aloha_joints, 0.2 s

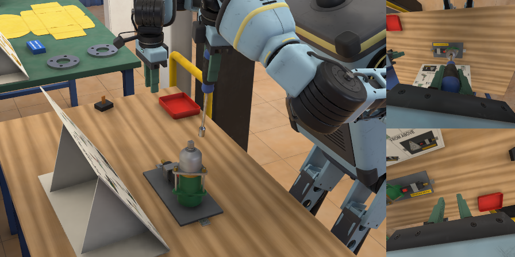R joints 114 58 -84 116 95 -97 59, 434 -275 211, 0 0 -100, -1 -100 0, 30. L joints 124 19 -66 96 107 -107 -110, 425 36 382, -1 -16 -99, 23 96 -15, 29. Torso joints 450. Base. Camera 925 925 849, -39 -76 -51, -89 45 2
[2.159, 0.335, -1.156, 1.671, 1.875, -1.866, -1.922, 0.26, 1.994, 1.015, -1.466, 2.032, 1.660, -1.692, 1.033, 0.27, 0.450, 0.000, 0.000, 0.000]

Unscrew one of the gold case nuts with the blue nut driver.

[2.184, 0.329, -1.236, 1.678, 1.878, -1.866, -2.390, 0.00, 1.990, 1.012, -1.469, 2.029, 1.657, -1.690, 1.030, 0.27, 0.451, 0.000, 0.000, 0.000]
